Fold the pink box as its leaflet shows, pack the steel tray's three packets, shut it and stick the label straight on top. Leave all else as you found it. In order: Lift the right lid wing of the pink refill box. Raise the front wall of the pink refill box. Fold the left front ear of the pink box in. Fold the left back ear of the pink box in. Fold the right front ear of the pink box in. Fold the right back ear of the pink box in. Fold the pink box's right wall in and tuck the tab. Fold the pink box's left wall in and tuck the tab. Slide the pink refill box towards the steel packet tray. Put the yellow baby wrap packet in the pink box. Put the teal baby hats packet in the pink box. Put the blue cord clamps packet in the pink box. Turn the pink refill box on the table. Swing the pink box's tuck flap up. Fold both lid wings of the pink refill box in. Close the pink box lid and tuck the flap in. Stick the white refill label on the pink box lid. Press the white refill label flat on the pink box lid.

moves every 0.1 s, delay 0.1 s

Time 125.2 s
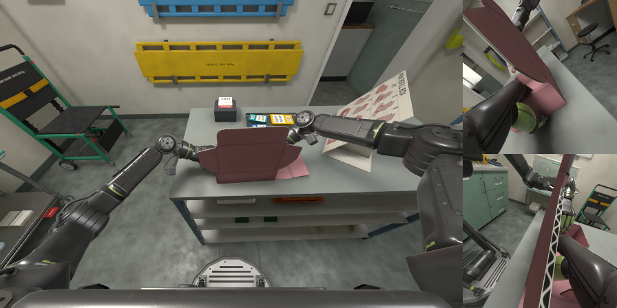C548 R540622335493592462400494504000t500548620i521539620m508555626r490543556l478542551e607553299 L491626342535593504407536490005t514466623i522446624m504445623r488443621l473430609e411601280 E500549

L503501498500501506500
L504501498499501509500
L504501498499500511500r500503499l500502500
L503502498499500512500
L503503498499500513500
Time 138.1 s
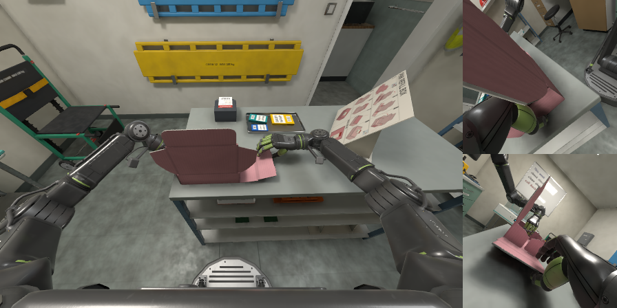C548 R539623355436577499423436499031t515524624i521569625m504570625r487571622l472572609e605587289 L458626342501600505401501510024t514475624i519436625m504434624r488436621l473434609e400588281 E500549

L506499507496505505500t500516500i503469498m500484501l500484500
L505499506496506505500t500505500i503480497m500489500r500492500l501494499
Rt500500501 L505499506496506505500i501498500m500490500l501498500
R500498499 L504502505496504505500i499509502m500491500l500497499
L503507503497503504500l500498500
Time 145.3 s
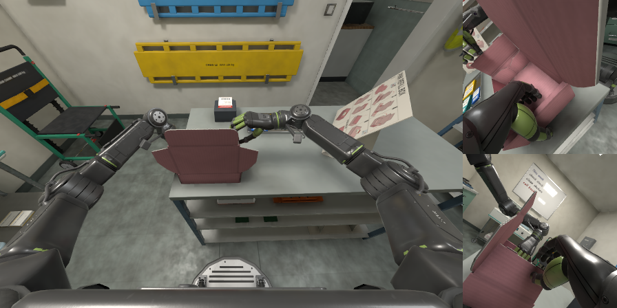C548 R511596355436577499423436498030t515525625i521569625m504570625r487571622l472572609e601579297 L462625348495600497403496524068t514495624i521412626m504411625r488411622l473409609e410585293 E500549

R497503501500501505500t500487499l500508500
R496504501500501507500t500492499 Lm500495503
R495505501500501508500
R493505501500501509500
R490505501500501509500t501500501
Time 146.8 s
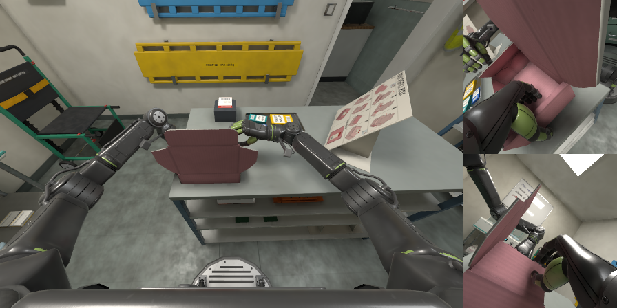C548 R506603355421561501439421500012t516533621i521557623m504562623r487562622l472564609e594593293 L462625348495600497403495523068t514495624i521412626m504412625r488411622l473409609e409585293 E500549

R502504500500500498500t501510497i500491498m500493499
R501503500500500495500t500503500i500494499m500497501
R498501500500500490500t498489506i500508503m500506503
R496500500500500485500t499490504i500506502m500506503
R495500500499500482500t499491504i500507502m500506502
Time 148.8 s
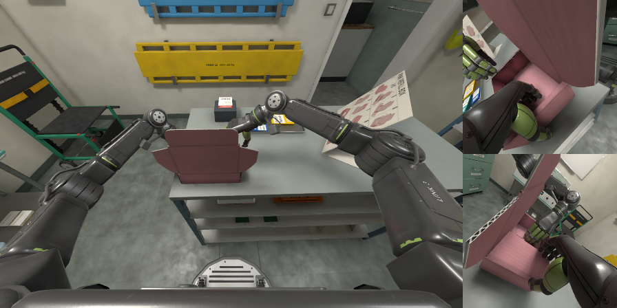C548 R509607355486599501401486500057t515512624i521588625m504581625r487581622l473583610e593564306 L462625348495600497403496524068t514495624i521412626m504411625r488411622l473409609e410585293 E500549

Ri500492501
Ri500493500m500501501
R500500500
Lm500496503
Rt500495500i501503500m499508501r500505500l500505500
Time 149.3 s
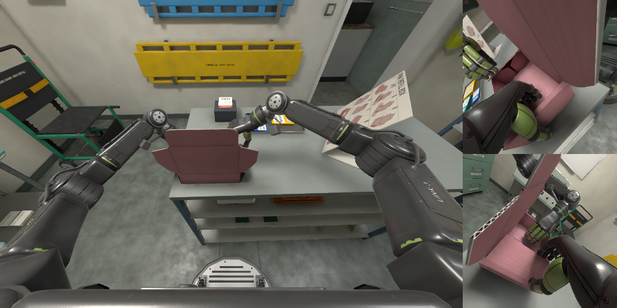C548 R509608355486599500401486500051t515512624i521579626m504579625r487581622l473583610e593565306 L462625348495600497403496524068t514495624i521412626m504411625r488411622l473409609e410585293 E500549

R501502500500500504500t500491500i501510500m499515500r500510500l500507499
R503505500500500508500i500511500m499516500e508510494 L497514497
R505508500500500513500m500512499l500503499e511517490
R505509500500500516500t501507500i500496500m500496500r500496499l500496500
R504509501500500515500t501507500i500496500m500489500r500494500l500494501 L496514497
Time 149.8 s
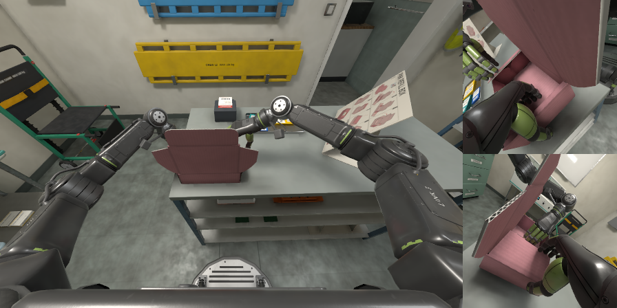C548 R510609355475597500403475500073t514504624i521590626m503595625r487591622l472590609e596569304 L462625348495600497403495523068t514495624i521412626m504411625r488411622l473409609e410585293 E500549

R502509501500500512500t500506500m500497500
R498507501500500507500t500503500i500496500m500505500r500495500l500498500
R495505500500500503500t500504500i500496500r500495500l500497500
R493504500500500498500t500504500r500495500
R494506500500500492500t500504500i500495500r500495500l500495500 Lm499496503
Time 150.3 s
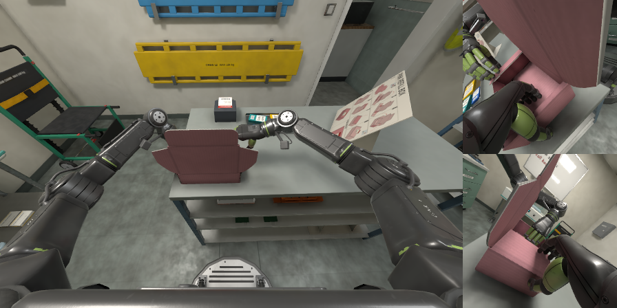C548 R509613355457590500410457500062t515512624i521585626m503594625r487582622l472583609e597578300 L462625348494600497403495523068t514495624i521412626m504411625r488411622l473409609e410585293 E500549

R495507500500500486500t500499500r500495500
R496507500500500484500
R497506500500500487500i500495500
R498504500500500491500i500495500
R500502500500500495500i500495500
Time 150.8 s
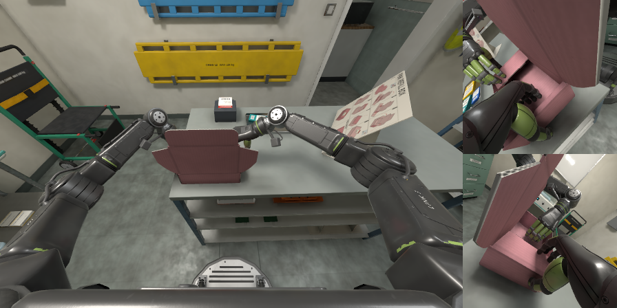C548 R508617355477597500403477500060t515513624i521581626m503594625r487576622l472578609e594572304 L462626348494600497403495523068t514495624i521412626m504411625r488411622l473409609e410585293 E500549

Rt500506500i499497500m501498500r500506500l500506500
Rt501520498i499491499m501494500l500505500 Lm499497503
Rt502531493i499485497m500490500r500504500
Rt503531492i500484497m500491500
Rt503532490i500484496m500490499r500496500l500497500
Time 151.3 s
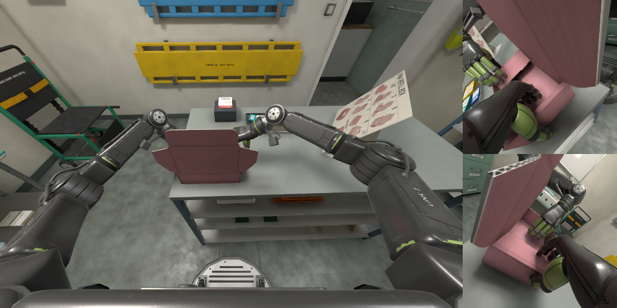C548 R509618355481598500402481500046t515520624i521573625m504589625r487581622l472583609e593571305 L462625348494600497403495524068t514495624i521412626m504412625r488411622l473409609e410585293 E500549

Rt502528492i500487498m500492499r500493500l500493500
Rt502519495i500492499m500496500r500493500l500493500
Rt502510498i500498500m500501501 Lt501500500m499493503
R494498497500500500500t501507498m500502500r500499500l500499500 Lm499492502
R495500494500500499500t500503500i500500499m500500499r500502500l500502500
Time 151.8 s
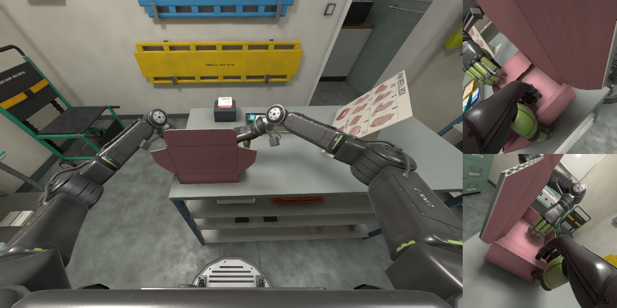C548 R509618355481598500402481500031t515526624i521565624m504579625r487574622l472576609e593571304 L461626347494600497403495524067t515495624i521412626m504414625r488411622l473409609e409585293 E500549

R496502491500500498500t500503499i500501500m500497499r500501500l500501500e503496500 Lt500499500m500491503
R497504487500500497500m500494500r500499500l500498500e505495499
R499506484499500497500t503500500i500505501m500494501r500496500l500495500 L497513497
R500508483499500498500t503507500i500500501m500501501r500496500 L497513497m500491503
R500510484t503509499i500497500
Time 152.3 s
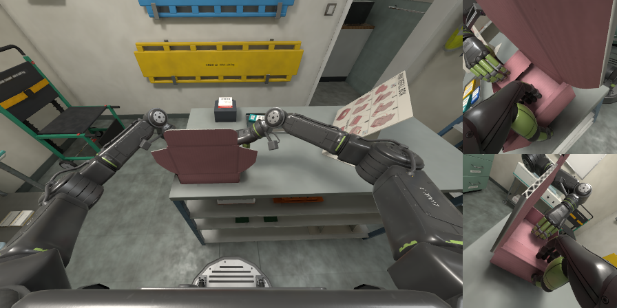C548 R509619351485599501401485501035t512522624i521570625m504575625r487573622l472575609e596570304 L462626348494600497403495523067t515494624i521412626m504413625r488411622l473409609e410585293 E500549

R501510485500499499500t501507499
R501511487500499498500t502507499i500494499r500498500l500499500 Lm499491503
R500514490499500498500t502507499i500494499m500499500
R500515494499500498500t502508499i500494499l500499500 Lm499490504
R499513497499500498500t501509498i500494499m500498499r500499500l500499500
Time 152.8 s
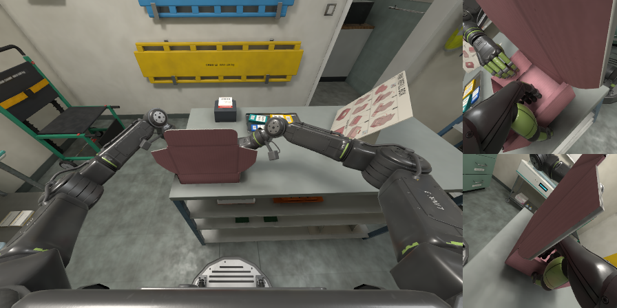C548 R510624345487599501401487501032t513526624i520568625m504577625r487570622l472572609e599571302 L462626348494600497403495523067t515494624i521412626m504413625r488411622l473409609e410585293 E500549

R499510499500500498500t501510498i500494499m500498500r500499500l500498500
R499506500t501511498m500498500r500499500
Rt501511498i500494499m500498500r500499500 Lm500489503
Rt501513497i500493498m500498499r500498500l500499500
Rt501514497i500491498m500497500 Lm500488503
R499504500500500501500t501515496i500490498m500498500r500497499l500499500
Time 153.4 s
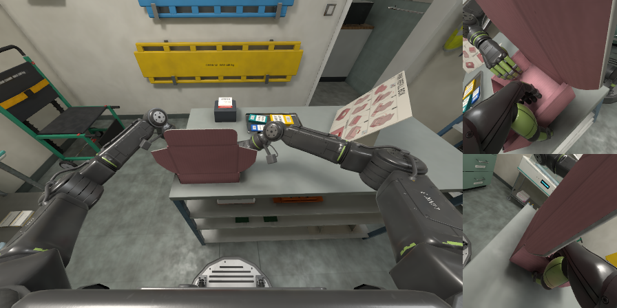C548 R511627345490599501401490501027t514528624i521566625m504573624r487568622l472570609e598572302 L461626348494600497403495523067t515494624i521412626m504413625r488411622l473409609e410585293 E500549

R499504499500499502500t501516496m500498500r500496499 Lm500488502
R500503499499499505500t501518495i500489497 Lm500487502
R502502500499500508500
R503502500500500510500t501520494i499488496m500499499
R502501500501500511500i499488496r501496499e509511490
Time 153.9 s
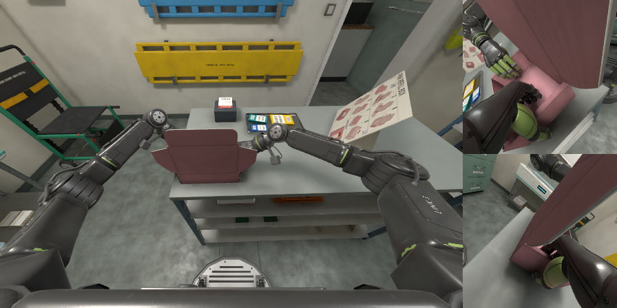C548 R511627345481598500402481501023t514530624i521565625m504571624r487567622l472569609e600575300 L461626348494600497403495523067t515494624i521412626m504412625r488411622l473409609e410585293 E500549

R502500500500500512500t501519494i499487496m500499500
R502499500500500512500t501519493i500485495m500499500r501495498 Lm500487502
R502499500500500510500t501520493
R502499500500500508500t501521493i500484495m500499500r500494498l501497500
Ri499483494m500499500
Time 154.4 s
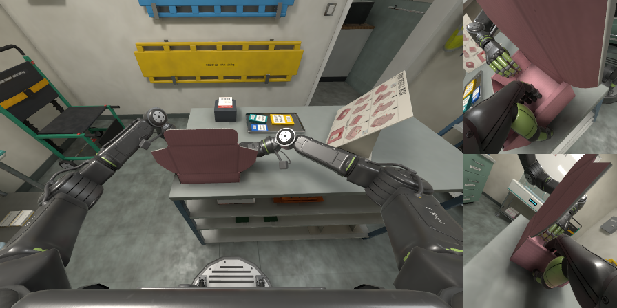C548 R512627344464593501407464501021t513532623i521566625m504570624r488568622l472570609e603581295 L461625348494600497403495523067t515494624i521412626m504412625r488411622l473409609e410585293 E500549

Rt502522492
Ri499482493m500498499
Rt502524491i499481493 Lm499488503
Rr501493498
Rl501497499
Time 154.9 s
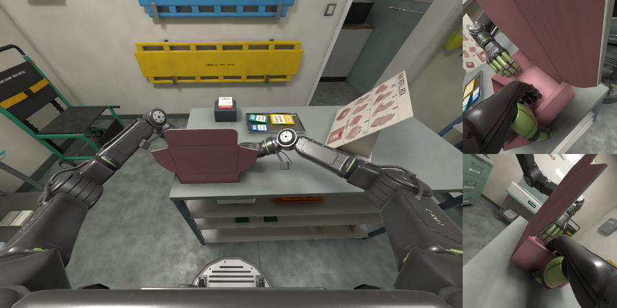C548 R512627344462593500407462501020t513532623i521566625m504569623r488568622l472570610e604582294 L461625348494600497403495523068t515494624i521412626m504411625r488411622l473409609e410585293 E500549

hold
hold
Rt501523491
hold
R499499500500500502500
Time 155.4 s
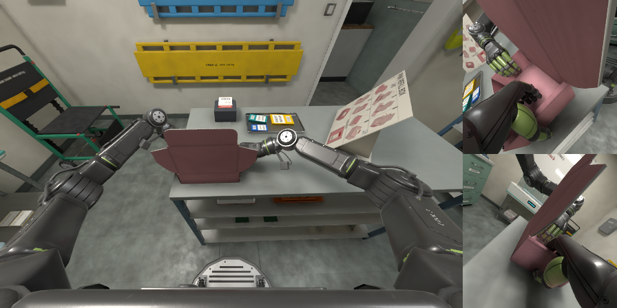C548 R512627344462592500408462501017t513533623i521563624m504568623r488566621l472569609e604582294 L461625348494600497403495523067t515494624i521412626m504412625r488411622l473409609e410585293 E500549

R500499500500500504500
R500499500500500506500r500496499
R500498500501500508500
R500498500501500509500 Lm499487503
R500498500500500510500r500498499
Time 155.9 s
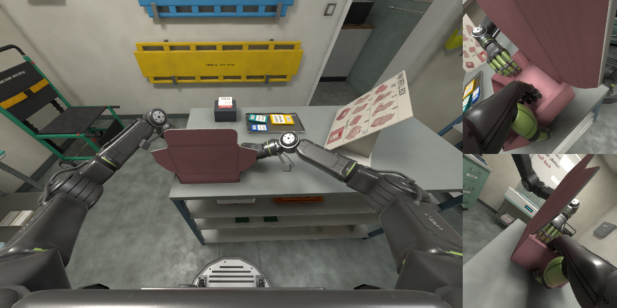C548 R512627344454589501411454500016t513533623i521562624m504568623r488565621l472569609e604585292 L461625348494600497403495523067t515494624i521412626m504412625r488411622l473409609e410585293 E500549

R500498501500501509500i500486494
R500498501500501508500r500499500
Ri499487495l500496500 Lm500486502
hold
R500499500500502504500r500500499l500496500
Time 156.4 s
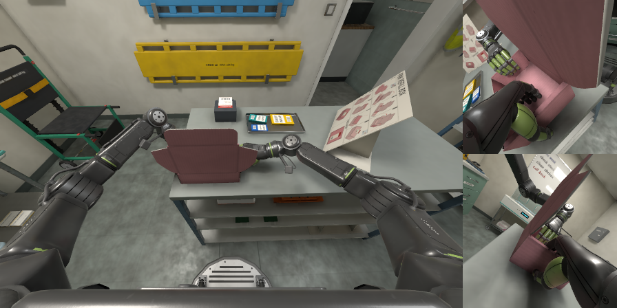C548 R512627344447585500415447499018t513531623i521561624m504568623r488565621l473571609e603589290 L461625348494600497403495523067t515494624i521412626m504412625r488411622l473409609e410585293 E500549

Rr500501500
Rr500499500
Rr500497499
hold
R500499501500501502500r500499500
R500499501500502499500 Lm499487502
R499500501500502496500
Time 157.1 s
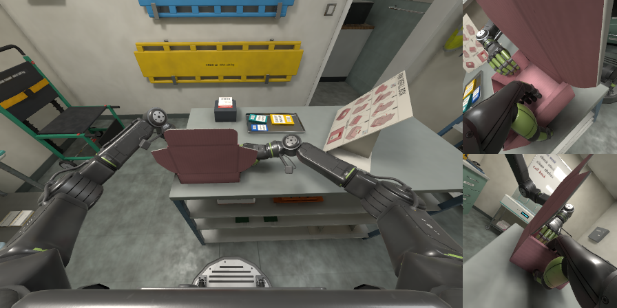C548 R512627344448585500415448499018t513532623i520561624m504568623r488565621l473572609e603589290 L461625348494600497403495523068t515494624i521412626m504411625r488411622l473409609e410585293 E500549

R499500501500501492500i500487495
R498500501500501489500r500499500e501483510
R498501500500501488500t501525491i500484494m500497500r500495499
R498502500500501487500l499498500
R498503500499500486500t501525491i499483494m500497500l499498500 Lm500487503
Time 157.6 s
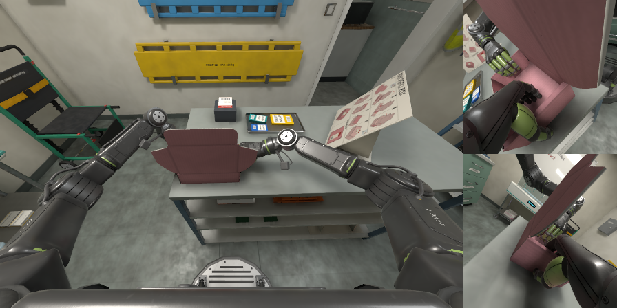C548 R512627344464593501407464501015t513534623i521561624m504566623r488564621l473568609e604582294 L461625348494600497403495523067t515494624i521412626m504412625r488411622l473409609e409585293 E500549

R498504500499500485500t501526490i499482494m500498500r501495499l500499500
R498504500500500485500m500498500l500498500
R499505500500500486500t502527489i499482493
R500507500500500487500e489484512
R500508500500500487500 Lm500487502
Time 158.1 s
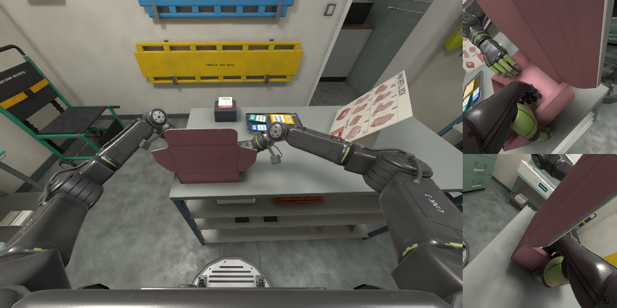C548 R512627345488599501401488501013t512533624i520560624m504563623r488563621l472565609e600573300 L461625348494600497403495523067t515494624i521412626m504412625r488411622l473409609e410585293 E500549

R500508500500500489500
R501509500499500492500
R502509500499500495500 Lm501487502
hold
hold
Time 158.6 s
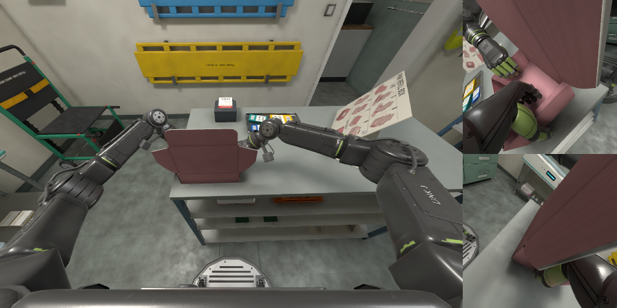C548 R512628345500600501400500502013t512533624i520559623m504563623r488562621l472565609e596568304 L461626348494600497403495523068t515494624i521412626m504411625r488411622l473409609e410585293 E500549

R502508500500499498500
hold
hold
R503507501499500501500
R503507501500500504500
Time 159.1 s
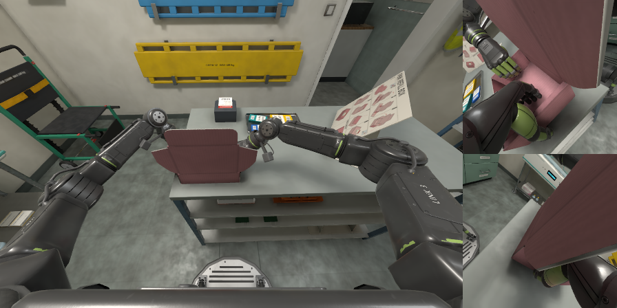C548 R512628345500600501400500501012t512533624i520559623m504563623r488561621l472565609e596568305 L461626348494600497403495523068t515494624i521412626m504411625r488411622l473409609e410585293 E500549

R503506501500500507500
R503505500500500509500
R503504501500500510500
R502503501500499511500r500497499l500499500 Lm500487502
R500502500500499511500t502524490r500497499
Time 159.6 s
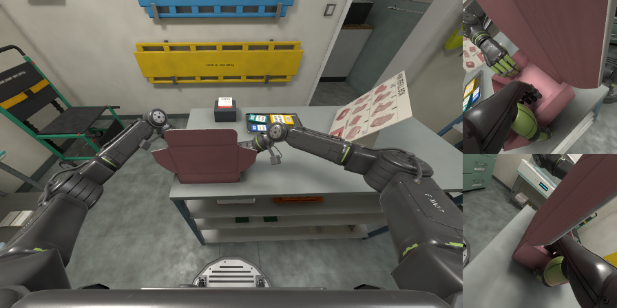C548 R513628345485599501401485501008t512537623i520557623m504563623r488560621l472565609e600573301 L461626348494600497403495523067t515494624i521412626m504412625r488411622l473409609e409585293 E500549

R499500500500500511500
R499499500500500511500t502523490i500485494m500498499l500499500
R498499501501500511500
R498498501501500510500
R498498501500500508500t502524490
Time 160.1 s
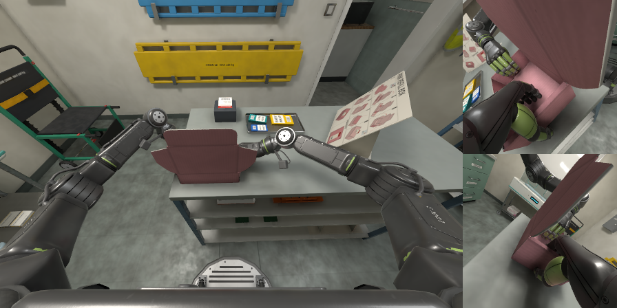C548 R513628344466594501406466501007t512537623i519556623m504561622r488560621l472565609e603580295 L461626348494600497403495523067t515494624i521412626m504412625r488411622l473409609e409585293 E500549

Rt502525490
Ri501486494 Lm499486502
hold
hold
hold
R497499500500501500500
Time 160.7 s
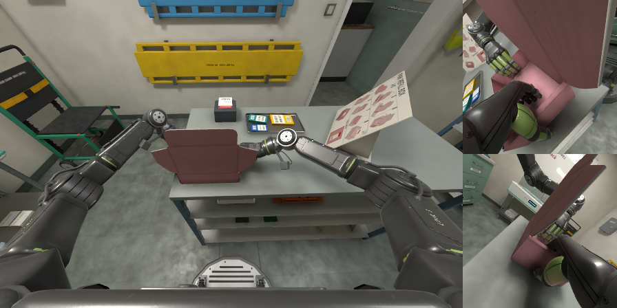C548 R513627344463593500407463500007t512536623i520555624m504561622r488559621l473566609e603582294 L461626348494600497403495523067t515494624i521412626m504412625r488411622l473409609e409585293 E500549

R497500500500500496500e499491506 Lm500486502
R496500500500500492500i500487494
R496501500500500489500
R496502500500500488500
R496503499500500487500t501524490l500499500
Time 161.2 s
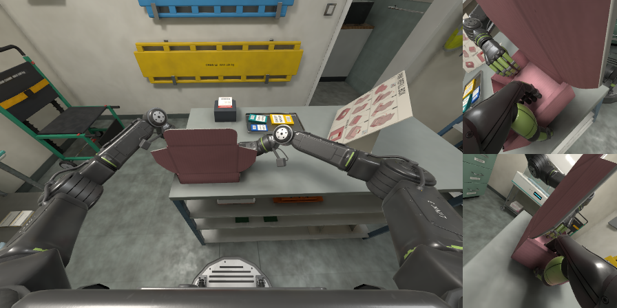C548 R513627345477597501403477501006t513537623i522556624m504561622r488559621l473564609e602577297 L461625348494600497403495523067t515494624i521412626m504412625r488411622l473409609e409585293 E500549

R497504499500500487500
R497505499499500487500l500499500
R497506499499500489500 Lm500485503
R497507499500499491500l500499500
R498507499500499494500
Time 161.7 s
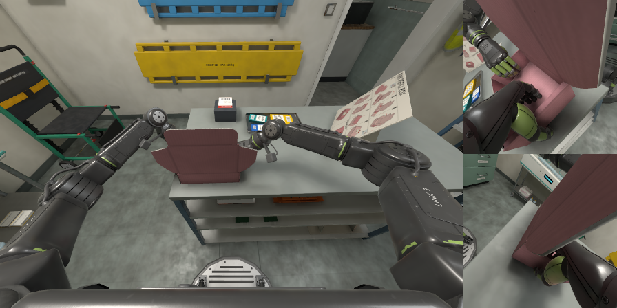C548 R513628345497600501400497502006t513537623i522555623m504561622r488559620l473563609e598569303 L461625348494600497403495523067t515494624i521412626m504412625r488411622l473409609e409585293 E500549

hold
R499507499499500498500 Lm500485502
hold
R499507499500499499500
hold
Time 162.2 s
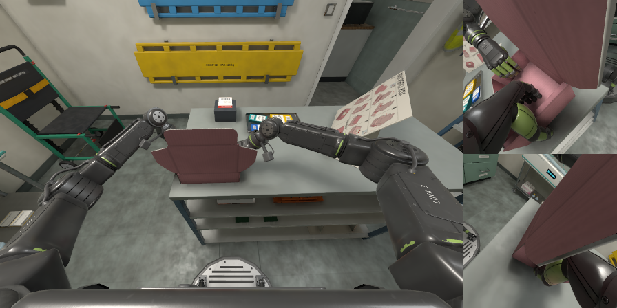C548 R513628345501600500400501502006t513537623i522555623m504561622r488559620l473562609e596567304 L461625348494600497403495523067t515494624i521412626m504412625r488411622l473409609e409585293 E500549

hold
Rt500513495i499494497
Rt500499500i500499500r500501500
Rt500498500i500502500m500502500r500502500l500502500
Rt500497500i501504500m500505500r500505500l500505500
Rt501492500i500509501m500507501r500507501l500508500
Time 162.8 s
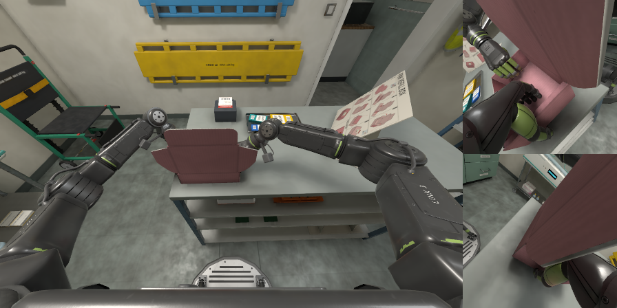C548 R512629344502600501400502501010t512533624i522556623m504562622r488560620l473563609e596568304 L461625348494600497403495523068t515494624i521412626m504411625r488411622l473409609e410585293 E500549

Rt502491500i500513502m500505502r500507501
Rt503492501i500515503r499505501l500504500
Rt502497501i499515503m500501502
R501501500i499513502
Rt500501500i499512502r500501500 L499513496499500504500
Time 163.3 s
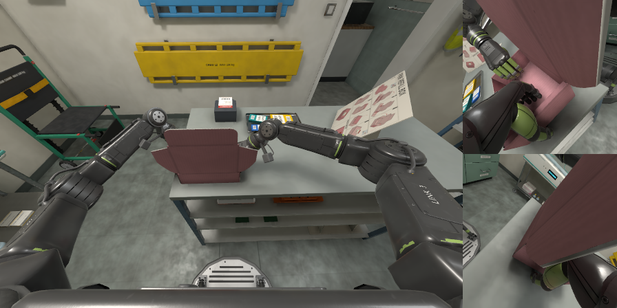C548 R512629344501600501400501501028t515524625i521567624m504568624r487568621l473571609e596568304 L461625348494600497403495523068t515494624i521412626m504411625r488411622l473409609e410585293 E500549

R500496502500499501500 L498508496499497502500m499487502
R499487505500497504500 L496501495499494499500
R498477507500496506500i500498500 L494492495500490495500m500488501
R499470507500496508500i501493500e501493501 L494482495502487492500m500492500e479498483
R503464507500498509500i501493499 L492471496503487490500m501507499
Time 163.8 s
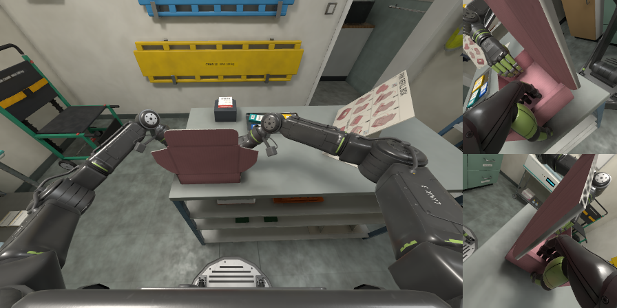C549 R511622346495600500400495496032t515525624i520575626m504568625r488569621l473571609e596568303 L460623346501600497401501512074t515494624i521412626m503399627r488411622l473409609e406586288 E500549

R509459505500500510500i500495499 L489466497502489489500m500511499
R516458505500504511500t500488500i500509500m500512500r500512500l500511500 L486463500501491488500t500495500i500504500m500505499r500505500l500507501
R525458506500510510500i500511500 L482460503501491489500m500510499
R531458506501514508500t500491500l500509500e531487481 L475458504501489491500t500495500i500504500m500511499r500505500
R535457505501516507500e532485478 L469457504501486492500t500496500i500505500m500511500r500504500l500502500
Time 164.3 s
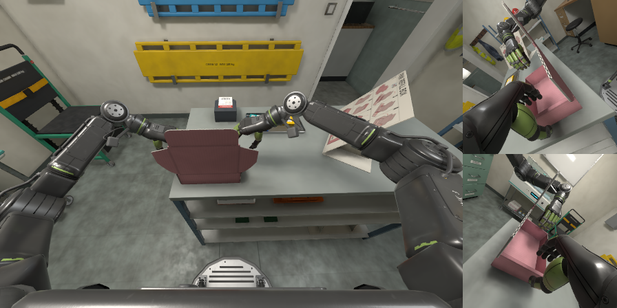C549 R519601350477597502403477505049t515515625i521579625m504579625r487579621l473581609e605564299 L452604346521598502403522493062t515490624i521415626m504412626r488415622l473416610e396583280 E500549

R536458505501517507500e531485476 L466458504501483493500t500495500i500503500m500498500
R534461504502517507500e528487475 L466460503501482493500t501484498i500509499m500500499
R532466502503518507500e526488474 L472461503503482493500t500497500i500502500m500503500
R529472500503518506500 L483466503504483494500t499504500i500499500m500504500
R527477499504517506500 L493472503504483495500t499508501
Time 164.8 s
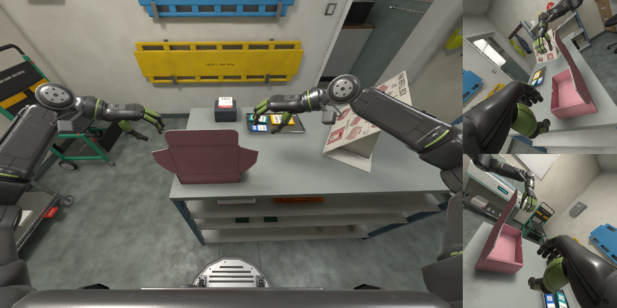C548 R536580353467593515413464534052t515513624i521580625m504580625r487581621l473583609e621555286 L436582349532594514413535465045t516480624i521422625m504419625r488419622l473417610e386575270 E500549

R525477499505517505500 L500474502505483495500
R526478499505518505500 L504476501506483495500
R526478498505518505500 L506476501506483495500e489488482
R525478497505517505500 L506476501506482494500e490486483
R524478498505517505500 L505476501506482494500
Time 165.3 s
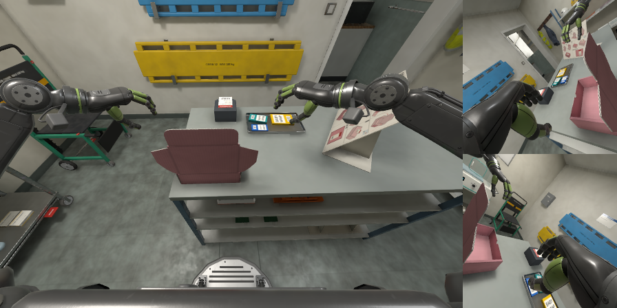C548 R550568354466588535432452556052t515513624i521580625m504580625r487581621l473583609e631551271 L437569351533588533432547443052t515487625i521420625m504419625r488419622l473417610e379570261 E500549

R525479499505518506500 L505477501506483495500
R525479499505518506500 L506477502506483495500
R524478498504517505500 L507476502505483495500
R524478498504517505500 L507475501505483494500
R522480499504516505500 L506478501505484495500
